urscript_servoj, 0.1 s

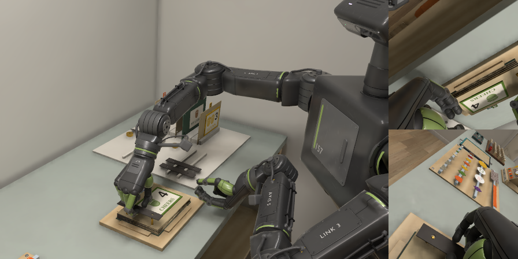R joints 84 41 -96 94 87 -45 2, 521 -95 904, -6 2 -100, 62 79 -2, 9, tips 18 30 107, 18 62 108, 6 45 62, -10 43 56, -22 42 51. L joints 53 7 -93 124 4 -86 -103, 358 -142 939, 83 -56 0, 6 9 99, 14, tips 15 -33 124, 23 -61 125, 7 -62 126, -10 -40 66, -22 -39 60. Torso joints 418. Base. Camera 567 738 1528, -18 -89 -42, -98 17 7
servoj([1.4733, 0.7135, -1.6722, 1.6435, 1.5223, -0.7826, 0.0390]) # right
rq_move(232) # right
set_thumb([0.018, 0.030, 0.107]) # right
set_index([0.018, 0.062, 0.108]) # right
set_middle([0.006, 0.045, 0.062]) # right
set_ring([-0.010, 0.043, 0.056]) # right
set_little([-0.022, 0.042, 0.051]) # right
servoj([0.9290, 0.1154, -1.6164, 2.1611, 0.0784, -1.5076, -1.7893]) # left
rq_move(219) # left
set_thumb([0.015, -0.033, 0.124]) # left
set_index([0.023, -0.061, 0.125]) # left
set_middle([0.007, -0.062, 0.126]) # left
set_ring([-0.010, -0.040, 0.066]) # left
set_little([-0.022, -0.039, 0.060]) # left
set_torso([0.418])
set_base([0.000, 0.000, 0.0000])

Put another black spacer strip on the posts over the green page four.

servoj([1.4594, 0.7125, -1.6756, 1.6391, 1.5118, -0.7707, 0.0362]) # right
rq_move(255) # right
set_thumb([0.018, 0.034, 0.104]) # right
set_index([0.019, 0.055, 0.104]) # right
set_little([-0.022, 0.042, 0.050]) # right
servoj([0.9290, 0.1161, -1.6161, 2.1612, 0.0785, -1.5067, -1.7893]) # left
set_little([-0.021, -0.039, 0.060]) # left
set_base([0.000, 0.000, 0.0001])
